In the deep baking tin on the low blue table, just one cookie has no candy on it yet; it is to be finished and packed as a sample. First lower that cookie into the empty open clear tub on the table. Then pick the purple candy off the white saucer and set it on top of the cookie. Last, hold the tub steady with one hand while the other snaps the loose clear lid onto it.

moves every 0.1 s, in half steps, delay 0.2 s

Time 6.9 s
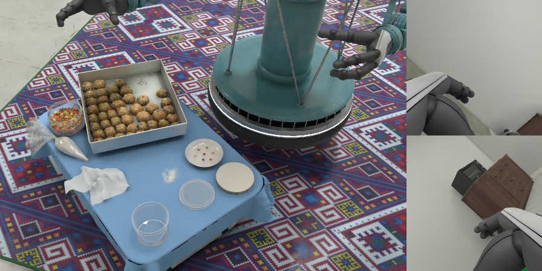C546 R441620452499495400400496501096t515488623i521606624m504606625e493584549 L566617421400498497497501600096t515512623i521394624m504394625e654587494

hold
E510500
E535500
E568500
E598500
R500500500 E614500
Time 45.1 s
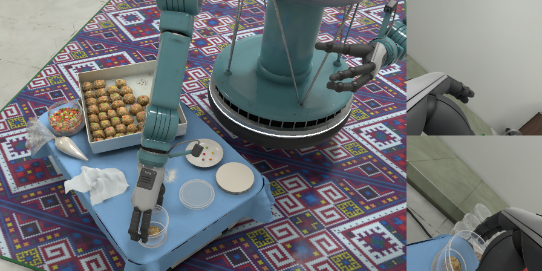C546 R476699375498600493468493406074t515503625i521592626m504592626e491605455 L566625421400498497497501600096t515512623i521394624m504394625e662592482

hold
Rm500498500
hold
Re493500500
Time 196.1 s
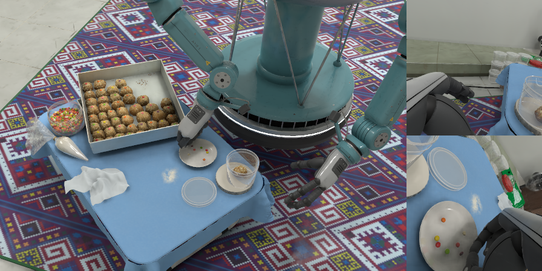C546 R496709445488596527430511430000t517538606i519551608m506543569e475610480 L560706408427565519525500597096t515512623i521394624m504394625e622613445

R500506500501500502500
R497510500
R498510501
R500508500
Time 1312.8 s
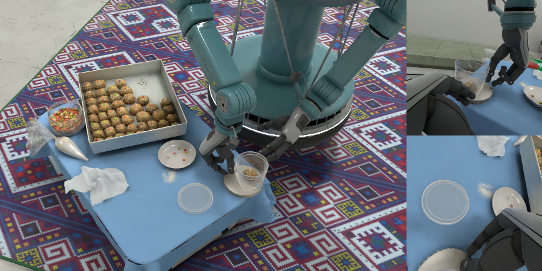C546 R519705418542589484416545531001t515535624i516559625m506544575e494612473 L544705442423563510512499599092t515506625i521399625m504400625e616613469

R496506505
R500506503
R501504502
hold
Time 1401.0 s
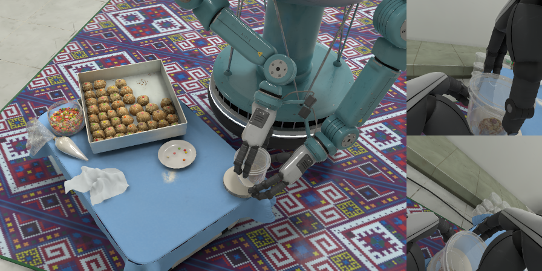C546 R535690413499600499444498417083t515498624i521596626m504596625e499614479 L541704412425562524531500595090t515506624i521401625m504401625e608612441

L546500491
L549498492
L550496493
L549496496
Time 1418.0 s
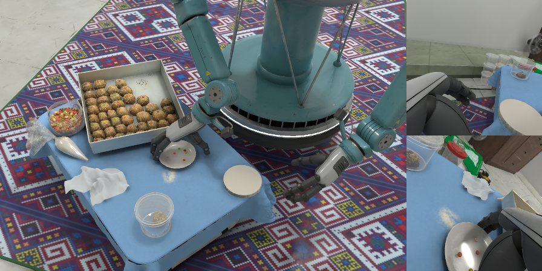C546 R490711435500600500401500488096t515478618i521616619m504617620e493614486 L560703410425562524531500595090t515506624i521401625m504401625e626611440

R513500501
R514500502
R516500501
R516500501
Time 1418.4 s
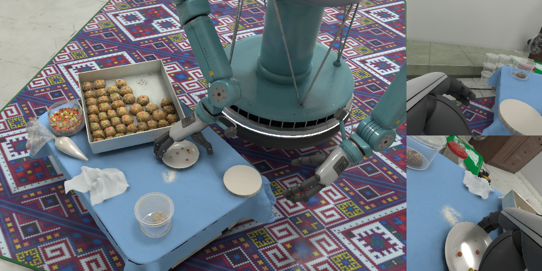C546 R493711435500600500401500488096t515478618i521616619m504617620e495614486 L560703410425562524531500595090t515506624i521401625m504401625e626611440

R516500501
R517500503
R517500503
R516500501
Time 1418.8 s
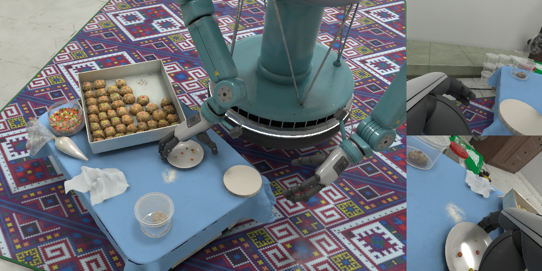C546 R496711435500600500401500488096t515478618i521616619m504617620e497614485 L560703410425562524531500595090t515506624i521401625m504401625e626611440

R516500501e505500494
R518500501e505500494
R517500503
R516500501
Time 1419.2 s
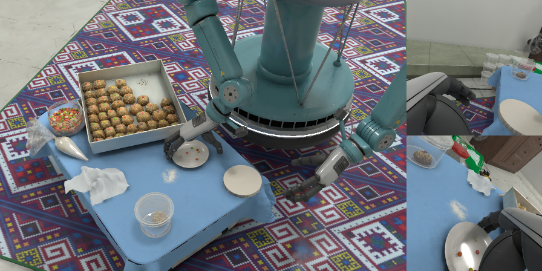C546 R500711436500600500401500488096t515478618i521616618m504617620e498614485 L560703410425562524531500595090t515506624i521401625m504401625e626611440

R516500501
R514500499
R513500501
R510500500
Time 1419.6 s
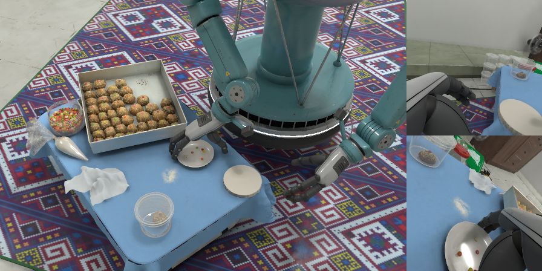C546 R503711436500600500401500488096t515478618i521616618m504617620e500614484 L560703410425562524531500595090t515506624i521401625m504401625e626611440

R508500501
hold
hold
hold
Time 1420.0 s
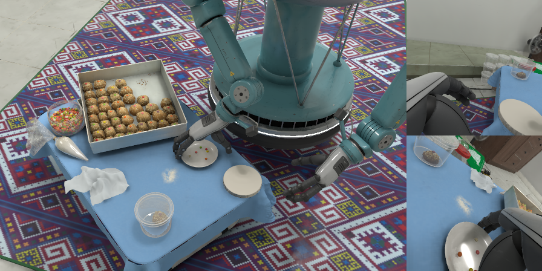C546 R505711436500600500401500488096t515478618i521616618m504617620e502614484 L560703410425562524531500595090t515506624i521401625m504401625e626611440

hold
R500500500
hold
hold
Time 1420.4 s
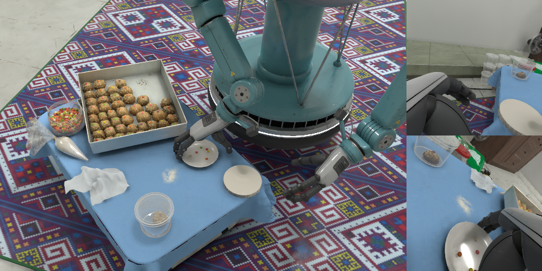C546 R505711436500600500401500488096t515478618i521616618m504617620e502614484 L560703410425562524531500595090t515506624i521400625m504401625e626611440

hold
hold
R494500499
R490500500
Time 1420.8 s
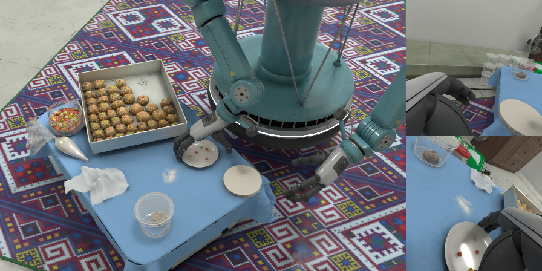C546 R505711436500600500401500488096t515478618i521616618m504617620e502614484 L560703410425562524531500595090t515506624i521401625m504401625e626611440

R489496498
R492488499499500498500
R496476501
R500468503
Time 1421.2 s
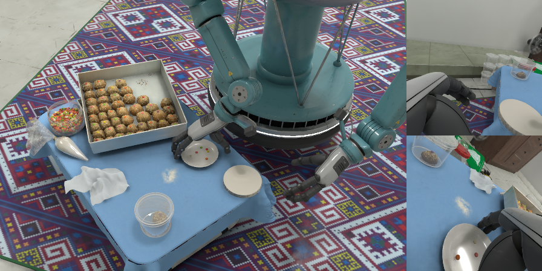C546 R503711436500600500401500488096t515478618i521616618m504617620e500614485 L560703410425562524531500595090t515506624i521401625m504401625e626611440

R500474500
R500484500500498503500
R501486502
R503480500500496503500
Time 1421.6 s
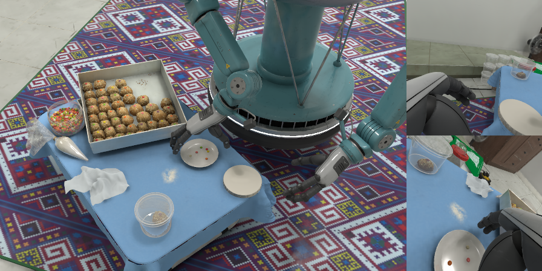C546 R503705436500600500401500488096t515478618i521616618m504617620e497614489 L560703410425562524531500595090t515506624i521401625m504401625e626611440

R503472500500494503500
R503466500499492506500
R501460502499490506500
R500456500499490506500e476498515
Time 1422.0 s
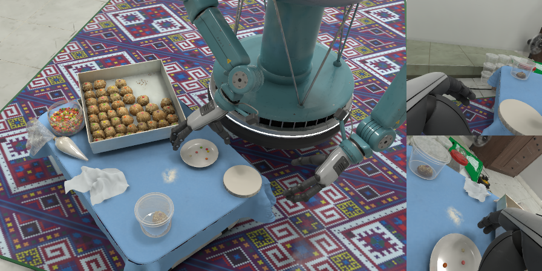C546 R503700436498600499401498484096t515478618i521616618m504617620e495614492 L560703410425562524531500595090t515506624i521401625m504401625e626611440

R497456500498488507500
R496456498497486510500
R493458498495484511500
R490460497492480513500
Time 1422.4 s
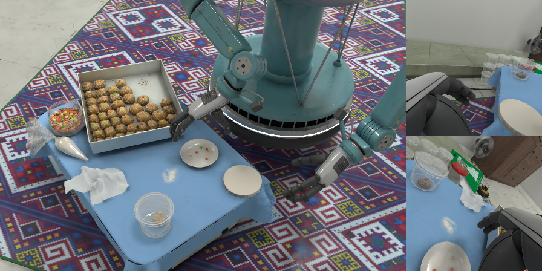C546 R503691436493600498403493476096t515478618i521616618m504617620e490614496 L560703410425562524531500595090t515506624i521401625m504401625e626611440

R485464496491478514500
R479468495492476516500
R475472493492476516500
R474474492489476515500
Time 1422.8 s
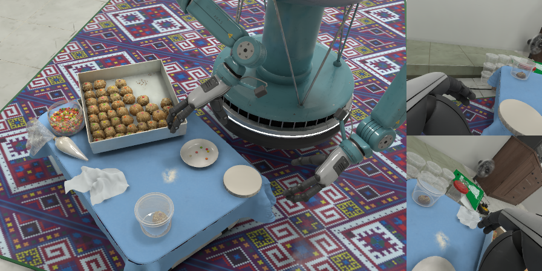C546 R500683435484598491409482463096t515478618i521616618m504617620e484613499 L560703410425562524531500595090t515506624i521401625m504401625e626611440

R471478491489476515500
R470482490491478514500e458488501
R467484489491480514500
R467486489492480513500
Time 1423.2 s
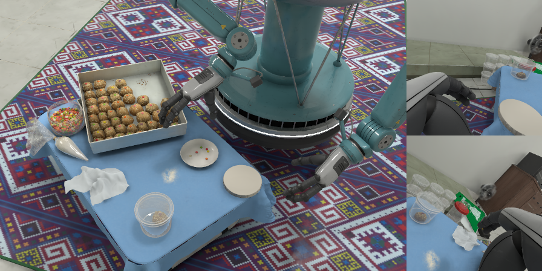C546 R494677433476595480420469449096t515478618i521616618m504617620e476610501 L560703410425562524531500595090t515506624i521401625m504401625e626611440

R470490492492480513500
R470492492494482512500
R471492491493484510500
R474492492494486509500
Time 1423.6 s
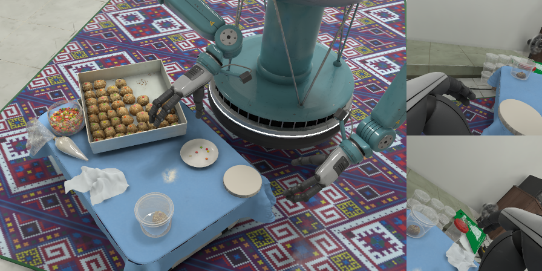C546 R487674431470591471431458440096t515478618i521616618m504617620e468607502 L560703410425562524531500595090t515506624i521401625m504401625e626611440

R481496494496488508500
R484496495495490506500
R488498497496494505500
R492498499500496503500
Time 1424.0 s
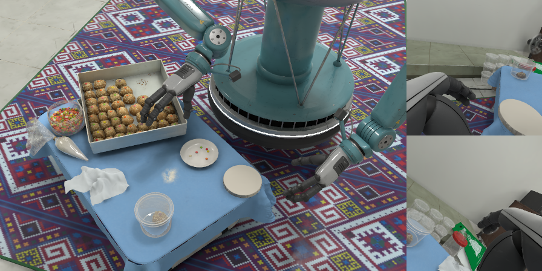C546 R482673429468588464440452436096t515478618i521616618m504617620e464605502 L560703410425562524531500595090t515506624i521401625m504401625e626611440

hold
hold
hold
hold
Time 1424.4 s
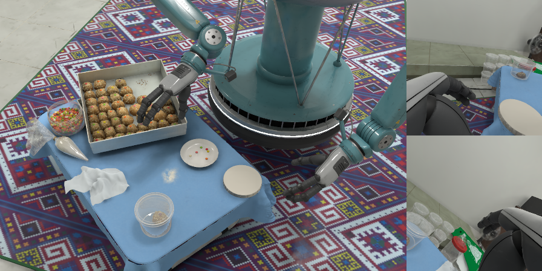C546 R481672428467587463443450435096t515478618i521616618m504617620e463605502 L560703410425562524531500595090t515506624i521401625m504401625e626611440

hold
hold
hold
hold
